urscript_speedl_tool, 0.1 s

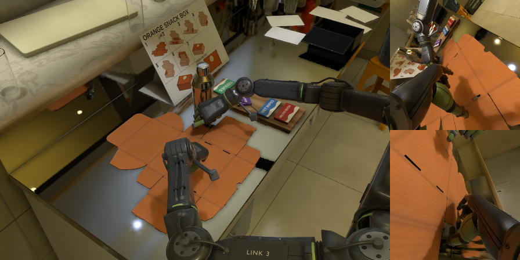R 14 900 1014, -42 86 29, -77 -16 -62, 30, tips 16 16 107, 16 78 107, 6 44 74, -10 41 66, -22 39 60. L -13 855 753, -19 97 14, -55 1 -83, 71, tips 16 12 123, 15 -106 124, 6 -44 75, -10 -40 66, -21 -39 59. Base. Camera 911, -1 67 74, 100 1 0

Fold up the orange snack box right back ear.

speedl(in_tool([0.005, -0.006, 0.020, 0.00, 0.00, 0.00]), a=5) # right
rq_move(176) # right
set_thumb([0.000, 0.000, 0.000]) # right
set_index([0.000, 0.000, 0.000]) # right
set_middle([0.000, 0.000, 0.000]) # right
set_ring([0.000, 0.000, 0.000]) # right
set_little([0.000, 0.000, 0.000]) # right
speedl(in_tool([0.000, 0.000, 0.000, 0.00, 0.00, 0.00]), a=5) # left
rq_move(65) # left
set_thumb([0.000, 0.000, 0.000]) # left
set_index([0.000, 0.000, 0.000]) # left
set_middle([0.000, 0.000, 0.000]) # left
set_ring([0.000, 0.000, 0.000]) # left
set_little([0.000, 0.000, 0.000]) # left
set_base([0.000, 0.000, 0.00])
